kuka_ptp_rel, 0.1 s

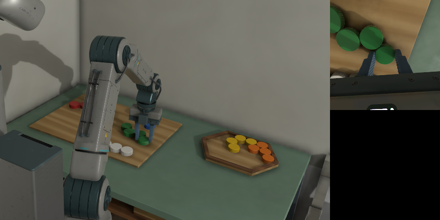R joints -21 31 -13 100 8 51 -11, 563 106 34, -1 0 -100, 27 -96 0, 40. Torso joints 394. Base. Camera -707 -567 901, 80 38 -46, 46 -88 8

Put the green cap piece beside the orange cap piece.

PTP_REL {A1 0.67, A2 -0.24, A3 -0.09, A4 -0.54, A5 -0.09, A6 0.82, A7 -0.63}
GRIP(34.4)
